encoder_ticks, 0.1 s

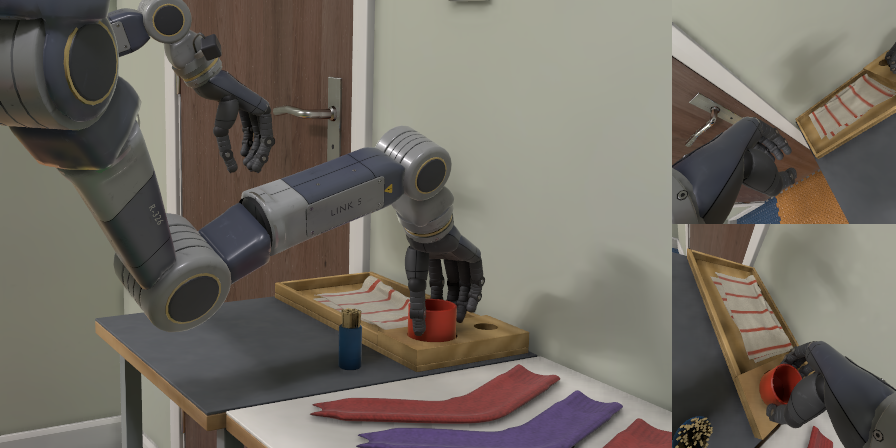R joints -25 48 37 65 -8 -73 -32, 650 -109 52, 0 0 -100, 93 37 0, 56, tips 15 12 125, 22 83 126, 4 83 126, -13 76 122, -28 77 109. L joints 44 77 -65 75 63 -74 12, 634 253 207, 0 0 -100, -97 22 0, 20, tips 15 -29 124, 21 -64 126, 4 -64 126, -13 -65 122, -27 -67 109. Torso joints 520. Base. Camera -304 -987 413, 66 73 -19, 74 -67 1
1767,2591,2463,2790,1957,1218,1689,56,15,12,125,22,83,126,4,83,126,-13,76,122,-28,77,109,2550,2930,1308,2903,2763,1210,2180,20,15,-29,124,21,-64,126,4,-64,126,-13,-65,122,-27,-67,109,520,0,0,2048

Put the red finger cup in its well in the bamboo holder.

1767,2591,2463,2790,1957,1219,1689,69,15,3,125,22,91,126,4,91,126,-13,88,122,-28,88,109,2550,2930,1308,2903,2763,1210,2180,20,15,-29,124,21,-64,126,4,-63,126,-13,-65,122,-28,-66,109,520,0,0,2048
